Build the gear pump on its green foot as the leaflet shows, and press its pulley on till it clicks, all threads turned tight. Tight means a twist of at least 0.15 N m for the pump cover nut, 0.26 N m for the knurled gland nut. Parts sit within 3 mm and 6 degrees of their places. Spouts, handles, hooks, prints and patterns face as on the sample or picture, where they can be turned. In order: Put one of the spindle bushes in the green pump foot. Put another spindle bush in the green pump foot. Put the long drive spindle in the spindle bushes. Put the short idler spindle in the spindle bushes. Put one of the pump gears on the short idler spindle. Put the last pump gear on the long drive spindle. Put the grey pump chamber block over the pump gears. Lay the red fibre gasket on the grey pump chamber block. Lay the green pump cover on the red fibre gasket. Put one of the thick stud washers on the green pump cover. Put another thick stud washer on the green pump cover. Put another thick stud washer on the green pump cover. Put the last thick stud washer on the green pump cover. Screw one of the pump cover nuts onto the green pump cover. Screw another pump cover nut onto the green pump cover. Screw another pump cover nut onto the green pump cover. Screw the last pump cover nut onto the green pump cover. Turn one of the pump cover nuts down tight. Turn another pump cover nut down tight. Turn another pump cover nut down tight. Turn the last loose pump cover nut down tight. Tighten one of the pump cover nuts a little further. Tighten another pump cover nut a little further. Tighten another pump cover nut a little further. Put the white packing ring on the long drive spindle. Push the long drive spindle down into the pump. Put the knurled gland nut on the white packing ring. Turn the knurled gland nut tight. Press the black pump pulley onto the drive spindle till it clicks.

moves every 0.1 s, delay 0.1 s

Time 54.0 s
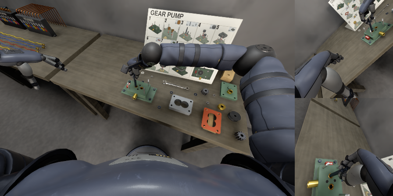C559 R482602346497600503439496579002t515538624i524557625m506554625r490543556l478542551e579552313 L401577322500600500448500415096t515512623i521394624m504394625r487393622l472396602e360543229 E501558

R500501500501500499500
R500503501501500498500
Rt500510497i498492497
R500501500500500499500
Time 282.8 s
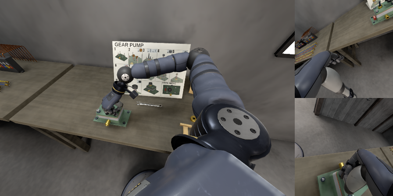C548 R454614324501600498417500444000t521544580i518543623m506543574r490540566l478538559e548554352 L365580228500600500521500402096t515512623i521394624m504394625r487393622l472396602e398548133 E458548

R513501515i500502501
R524501498i500501500
R521499484i500499500
R504500479
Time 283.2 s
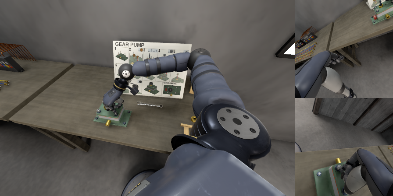C549 R458613328498600501416499446000t521544580i517551626m506543574r490540566l478538559e556554349 L366580227500600500521500402096t515512623i521394624m504394625r487393622l472396602e399548131 E458548

R488501477i501495499
R477498492i499503501
R474496506i499506503
R486496516i498511505e495496501
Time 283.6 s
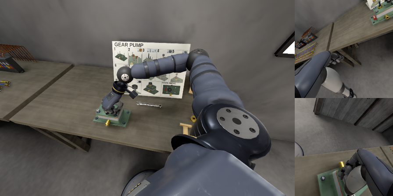C548 R454615324502600499417501444000t521542581i520533618m506543574r490540566l478538559e548555352 L365580228500600500521500402096t515512623i521394624m504394625r487393622l472396602e397548133 E458548

R499495518i497515507
R515502502i497514506 L495503500
R521501489
R509500483i499506502
